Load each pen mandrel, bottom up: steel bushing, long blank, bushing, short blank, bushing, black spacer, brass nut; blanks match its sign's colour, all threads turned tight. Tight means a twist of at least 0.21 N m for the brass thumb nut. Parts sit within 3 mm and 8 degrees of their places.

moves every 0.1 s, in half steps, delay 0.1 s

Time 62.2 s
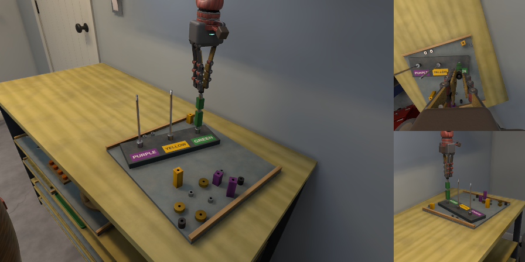C533 R510568428501600501587499550015e439455362

hold
hold
hold
hold
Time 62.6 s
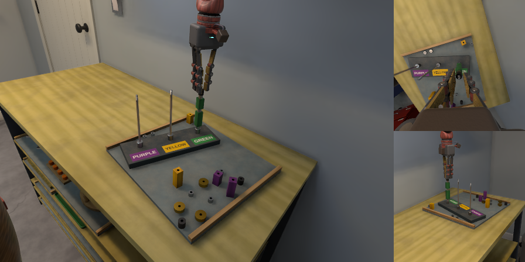C533 R510570428500600500587500550025e440456363

hold
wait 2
R505494484
R514490467
R526488444502498499500
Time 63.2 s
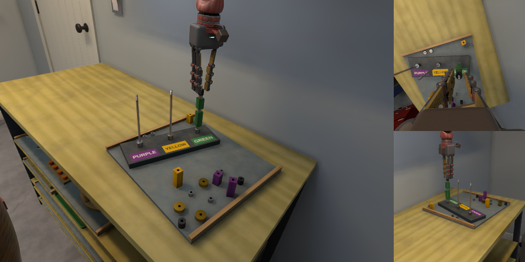C533 R510570428500600500586500550026e440456363

R532492430502494499510
R529510413500486500500
R519530407500476500500
R507548405499468498500
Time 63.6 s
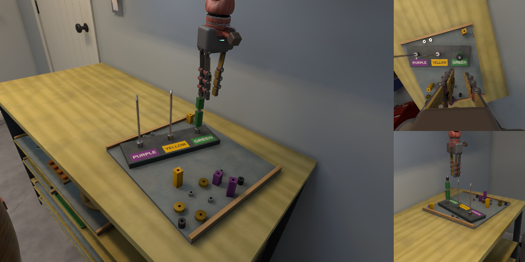C533 R517569414500600501584499554026e443453356

R498556410499462498500
R490562412499458498500
R489564415500458500500
R489564415500458500500
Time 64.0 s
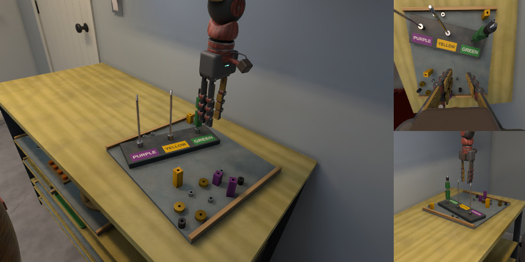C533 R518581396500600501568499574036e445452348

R490564416500462500500
R489564422499468498500
R488558429499474498500
R489552442499482498500
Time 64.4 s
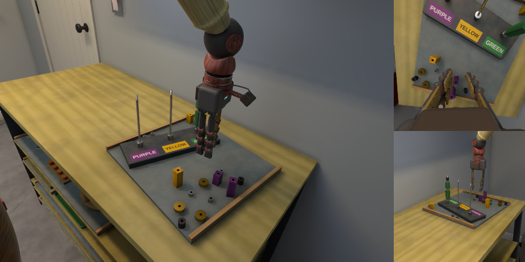C533 R517595379500600501546499589036e448454342

R492542456
R495532475
R496522489
R495510496
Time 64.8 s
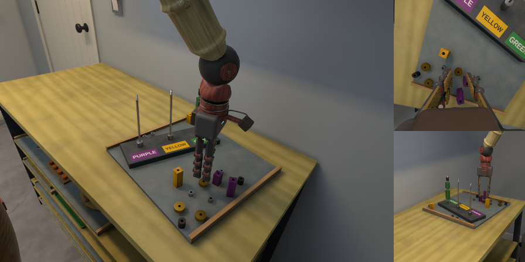C533 R516605370500600501538499592036e452458339

Re516504507
hold
hold
hold
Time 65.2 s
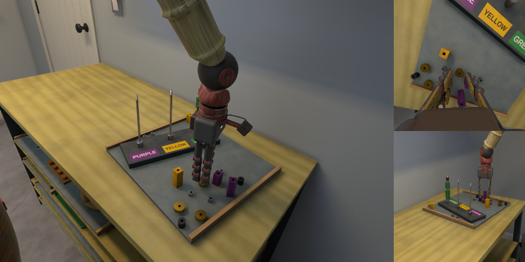C533 R515606369500600501539499592036e453458339

R497510499500498500500
R497522499498498501500
R497532499
R498528501500500500485
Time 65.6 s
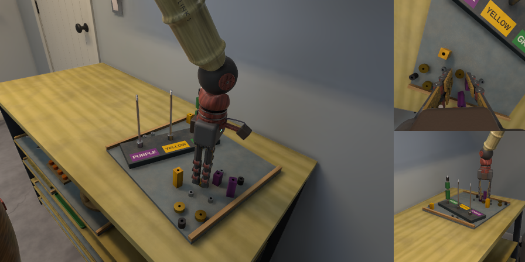C533 R515610369500600500538500593036e454460340

R496520500
R495512498
R497502499
hold
